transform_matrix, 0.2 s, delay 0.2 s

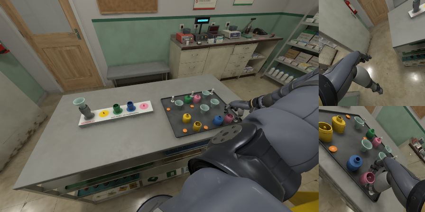R 169 -685 59, 0 0 -100, 99 -14 0, 37, tips 15 19 125, 24 71 126, 6 70 125, -10 40 66, -21 39 59. L 349 505 295, 0 0 -100, -100 0 0, 96, tips 15 12 123, 21 -106 124, 4 -106 125, -13 -107 122, -28 -104 102. Base. Head -41 45. Camera 112 -53 592, 54 -46 -70, -65 -76 0
right matrix: 0.138 0.990 -0.001 0.169 0.990 -0.138 0.002 -0.685 0.002 -0.001 -1.000 0.059; gripper: 0.037; thumb: 0.015 0.019 0.125; index: 0.024 0.071 0.126; middle: 0.006 0.070 0.125; ring: -0.010 0.040 0.066; little: -0.021 0.039 0.059
left matrix: 0.000 -1.000 0.000 0.349 -1.000 0.000 0.000 0.505 0.000 0.000 -1.000 0.295; gripper: 0.096; thumb: 0.015 0.012 0.123; index: 0.021 -0.106 0.124; middle: 0.004 -0.106 0.125; ring: -0.013 -0.107 0.122; little: -0.028 -0.104 0.102
base: 0.000 0.000 0.000
head: -0.708 0.781

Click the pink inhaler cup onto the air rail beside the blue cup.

right matrix: 0.138 0.990 -0.001 0.169 0.990 -0.138 0.002 -0.685 0.002 -0.002 -1.000 0.061; gripper: 0.019; thumb: 0.015 0.026 0.124; index: 0.024 0.065 0.125; middle: 0.006 0.067 0.125
left matrix: 0.000 -1.000 0.000 0.349 -1.000 0.000 0.000 0.506 0.000 0.000 -1.000 0.295
